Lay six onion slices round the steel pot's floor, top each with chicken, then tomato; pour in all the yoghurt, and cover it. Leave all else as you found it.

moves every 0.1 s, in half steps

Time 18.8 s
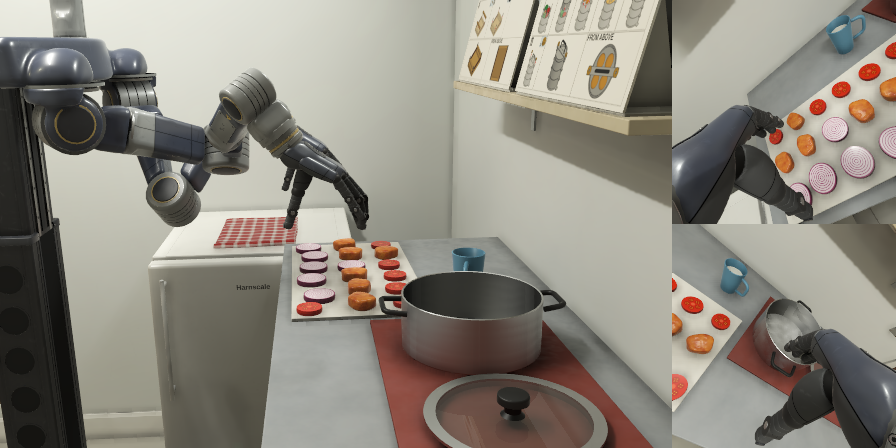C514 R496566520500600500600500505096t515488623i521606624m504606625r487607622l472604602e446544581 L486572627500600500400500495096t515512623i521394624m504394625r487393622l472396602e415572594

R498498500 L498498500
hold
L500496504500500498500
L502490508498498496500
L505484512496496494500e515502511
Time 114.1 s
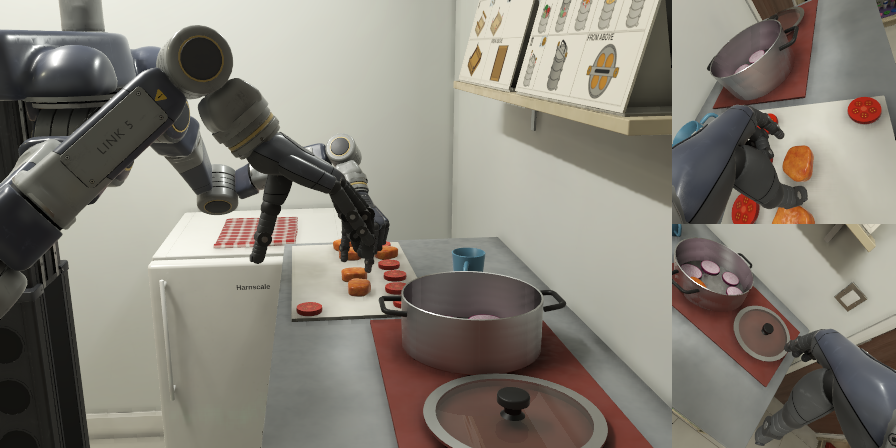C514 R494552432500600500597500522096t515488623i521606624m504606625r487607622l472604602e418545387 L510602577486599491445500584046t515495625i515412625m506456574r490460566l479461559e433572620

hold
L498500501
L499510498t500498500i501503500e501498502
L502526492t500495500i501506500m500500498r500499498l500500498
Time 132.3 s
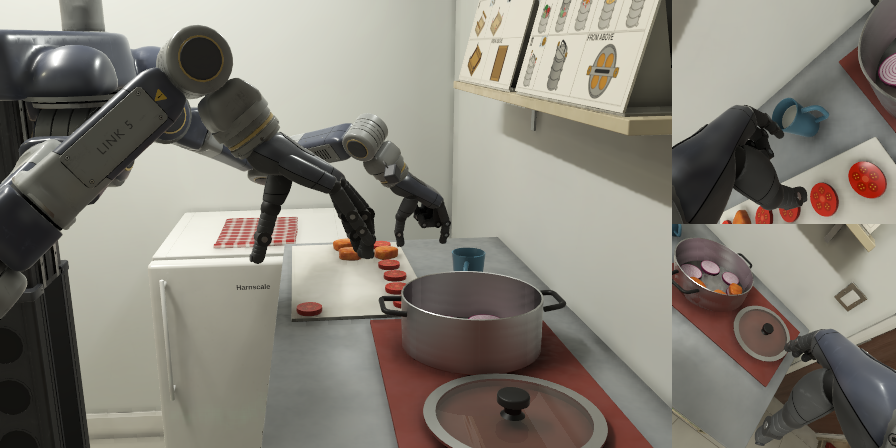C514 R494552432500600500597500522096t515488623i521606624m504606625r487607622l472604602e418545387 L542589570498599515401500483047t515496624i515410625m506456574r490460566l479461559e464556614

L473520603514502502500e440506547
L473520603514500502500e442506539
L476520601512500503500e441504536
L476520601512502503500e440502532
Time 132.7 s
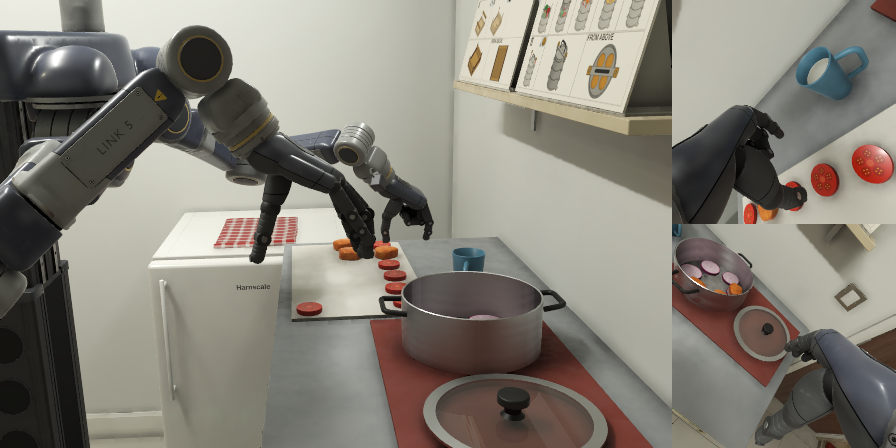C514 R494552432500600500597500522096t515488623i521606624m504606625r487607622l472604602e418545387 L536593592496597525401500484047t515496624i515410625m506456574r490460566l479461559e450558623

L476520601514502502500e441500528
L474520601514500502500e444498525
L473520603514500502500e443498522
L476520601512502501500e446498519
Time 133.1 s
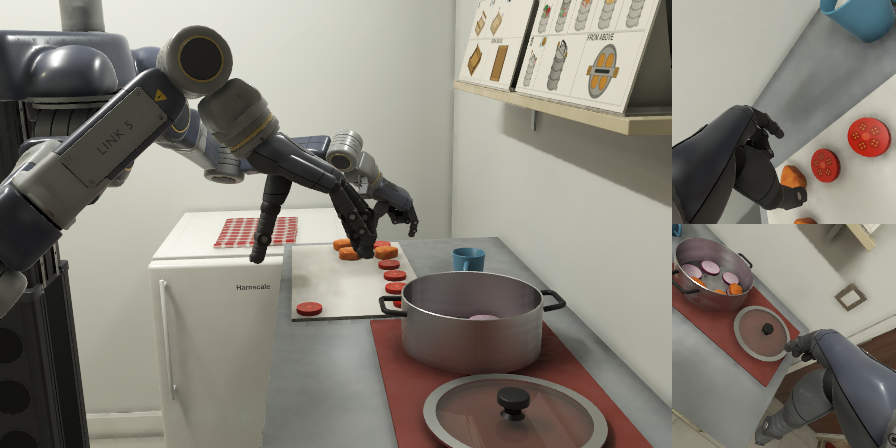C514 R494552432500600500597500522096t515488623i521606624m504606625r487607622l472604602e418545387 L530599618495593536401500485047t515496624i515410625m506456574r490460566l479461559e437558629

L477520595512502503500e453496515
L480516577510500503500e465496509
L486510554508500500500
L491504527
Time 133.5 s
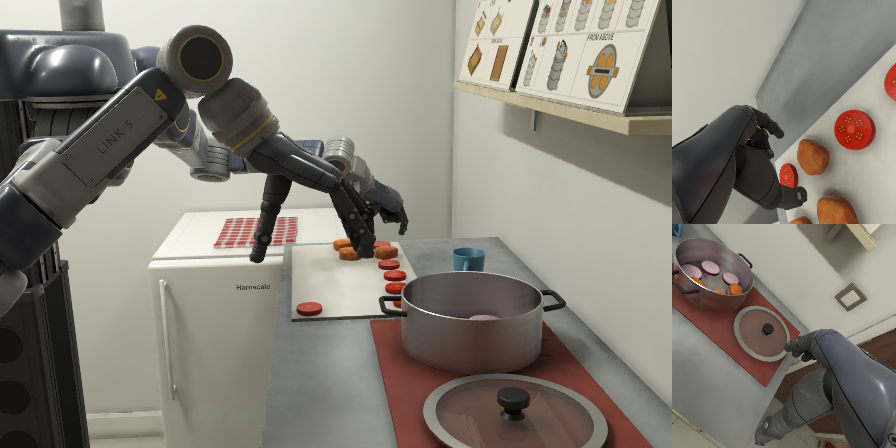C514 R494552433500600500597500522096t515488623i521606624m504606625r487607622l472604602e418545387 L527602633494591542401500486047t515496624i515410625m506456574r490460566l479461559e429557631

L496500507
hold
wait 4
L499498498
hold
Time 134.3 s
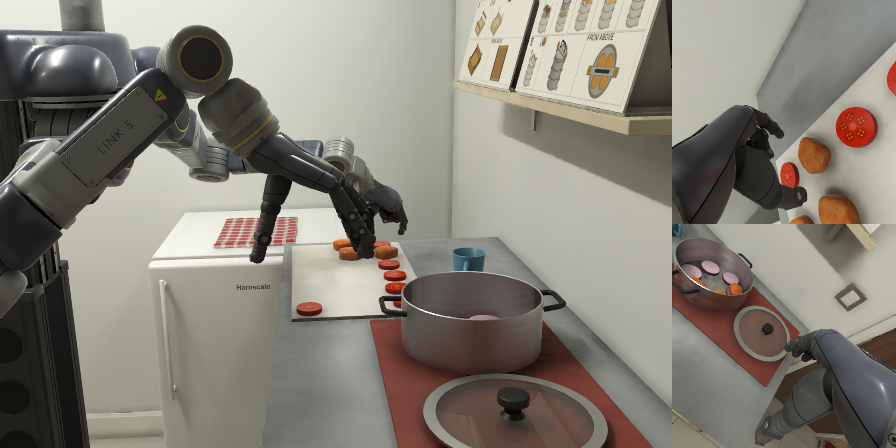C514 R494552432500600500597500522096t515488623i521606624m504606625r487607622l472604602e418545387 L527602633494591542401500486047t515496624i515410625m506456574r490460566l479461559e428557631

hold
hold
L504518501i500501500
L508536500t500495500i500503500
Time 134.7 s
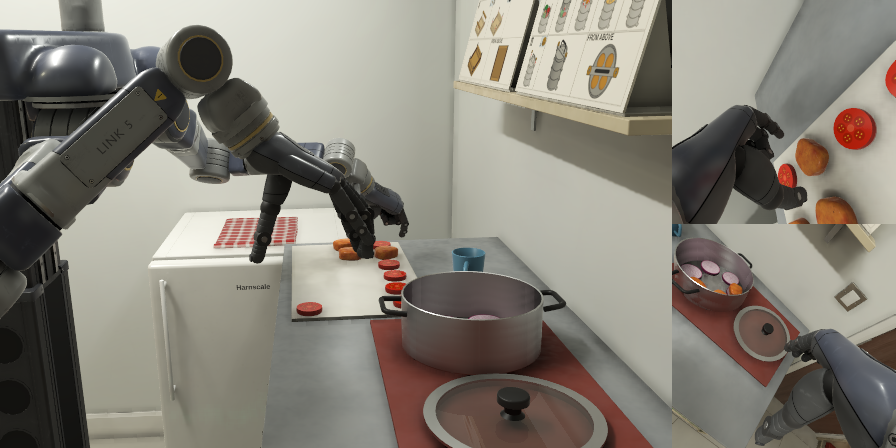C514 R494552432500600500597500522096t515488623i521606624m504606625r487607622l472604602e418545387 L528605633494591542401500486047t515496624i515411625m506456574r490460566l479461559e429558631

L508544500t500494500i500504500
L504540501i500504500
L500532500t500495500i500504500
L499522498t500496500i500504500
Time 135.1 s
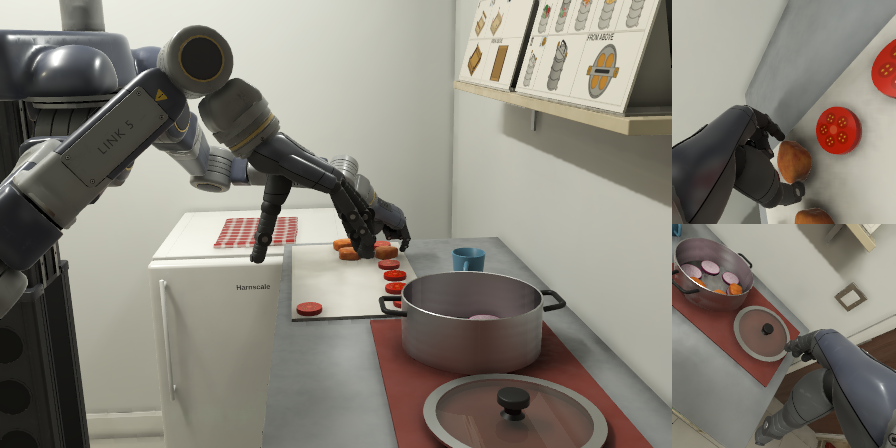C514 R494552432500600500597500522096t515488623i521606624m504606625r487607622l472604602e418545387 L529613633494591542401500486038t515489624i515416625m506456574r490460566l479461559e430562628

L498510499t500496500i500505500
Lt500497500i500505500
Lt500497500i500505500
Lt501499500i501502500
Lt501495500i501505500m500500497r500499498l500500498
Lr500500497
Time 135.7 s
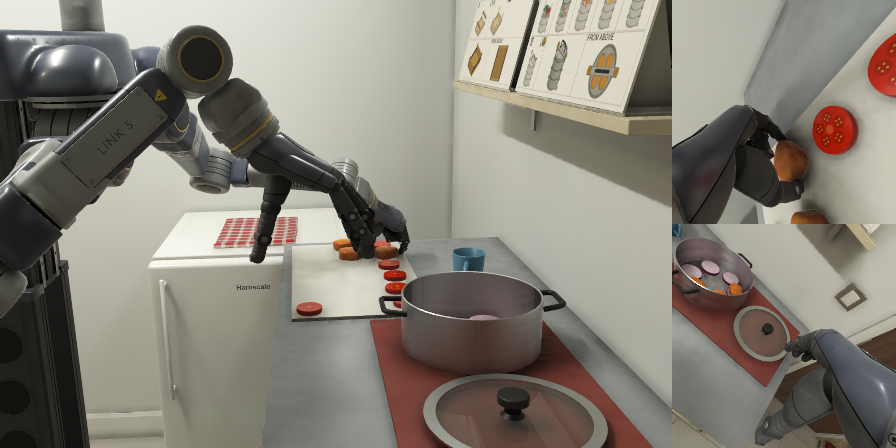C514 R494552432500600500597500522096t515488623i521606624m504606625r487607622l472604602e418545387 L529613633494591542401500486034t515487624i515420626m506456574r490460565l479461559e429563628

Lt500494499i500506499m500500497l501500497
Lt500494499i500506499m500500497r500500497
Lm500500497r500500497l501499498
Lt500494500m500500497l500499498
Lm500500497r499499498
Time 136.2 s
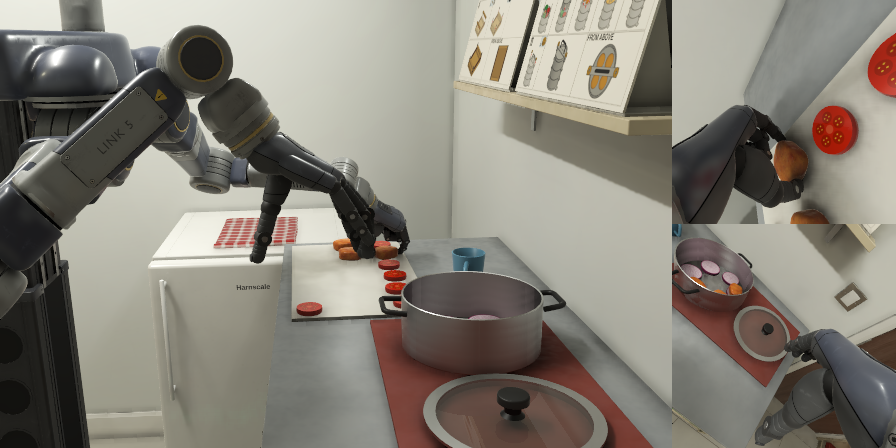C514 R494552432500600500597500522096t515488623i521606624m504606625r487607622l472604602e418545387 L529613633494591542401500486032t515486624i515421625m506456568r490460561l479460555e429563628

L498490499e502490507
L498480499
L500456494
L503438482
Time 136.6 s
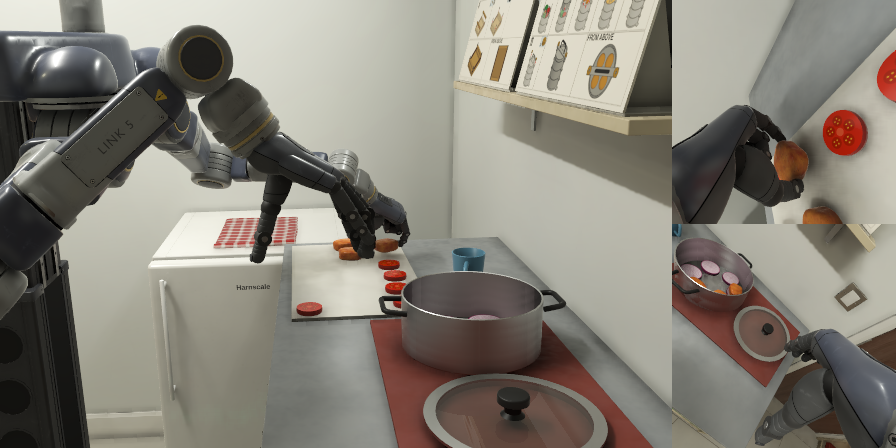C514 R494552433500600500597500522096t515488623i521606624m504606625r487607622l472604602e418545387 L529607632494591542401500486032t515486624i515421625m506456566r490459560l479460554e430560629

L507442448
L515454417e549484494
L520466400e564488486
L521472396500498500500e572494477
